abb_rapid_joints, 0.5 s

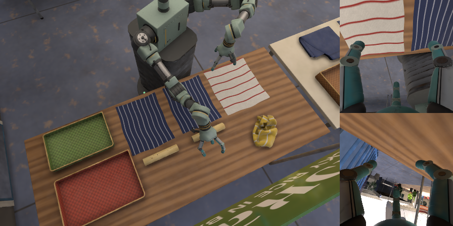R joints 63 4 17 70 22 -107 -60, 751 -378 148, 66 -18 -73, 29 96 2, 95, tips 0 -56 146, 48 28 147, -48 28 147. L joints 112 22 -91 101 -106 114 -48, 449 60 218, 0 0 -100, 0 -100 0, 142, tips 0 82 147, 71 -41 147, -71 -41 147. Torso joints 253. Base. Camera 723 -697 1203, -25 27 -93, 73 68 1
T_ROB_R: MoveAbsJ [63.4,4.3,16.8,70.2,22.0,-107.1,-59.8], vmax, fine, tool0;
T_ROB_R: g_MoveTo 95.5;
T_ROB_R: Set_thumb [0.0,-56.2,146.4];
T_ROB_R: Set_index [48.0,27.8,146.7];
T_ROB_R: Set_middle [-48.1,27.8,146.7];
T_ROB_L: MoveAbsJ [112.3,22.2,-91.1,101.0,-106.3,114.2,-48.5], vmax, fine, tool0;
T_ROB_L: g_MoveTo 142.1;
T_ROB_L: Set_thumb [0.0,82.0,146.6];
T_ROB_L: Set_index [71.1,-41.0,146.5];
T_ROB_L: Set_middle [-71.1,-41.0,146.5];
Set_torso [253.1];
Set_base [0.0,0.0,0.0];

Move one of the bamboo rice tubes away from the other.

T_ROB_R: MoveAbsJ [63.2,4.6,10.0,70.4,25.9,-111.9,-73.7], vmax, fine, tool0;
T_ROB_R: g_MoveTo 95.9;
T_ROB_R: Set_thumb [0.0,-55.6,146.9];
T_ROB_R: Set_index [48.3,28.0,146.7];
T_ROB_R: Set_middle [-48.3,28.0,146.7];
Set_base [0.2,0.0,0.0];
